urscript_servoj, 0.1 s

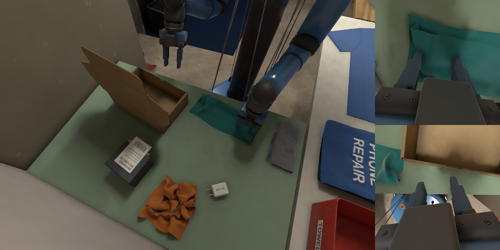R joints 13 -13 137 11 -101 -20, 405 -247 150, 42 9 -90, 21 -98 0, 44. L joints -14 8 94 0 -102 8, 472 120 16, 0 0 -100, -9 -100 0, 54. Torso joints 703. Base. Camera 889 78 702, -41 -23 -88, -45 89 -2
servoj([0.2201, -0.2302, 2.3948, 0.1844, -1.7567, -0.3560]) # right
rq_move(137) # right
servoj([-0.2400, 0.1341, 1.6366, -0.0022, -1.7735, 0.1455]) # left
rq_move(108) # left
set_torso([0.703])
set_base([0.000, 0.000, 0.0000])

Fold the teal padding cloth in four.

servoj([0.0696, -0.2444, 2.3959, 0.0811, -1.7249, -0.1575]) # right
rq_move(28) # right
servoj([-0.2398, 0.1352, 1.6510, -0.0016, -1.7887, 0.1454]) # left
rq_move(0) # left
set_base([0.000, 0.000, -0.0002])
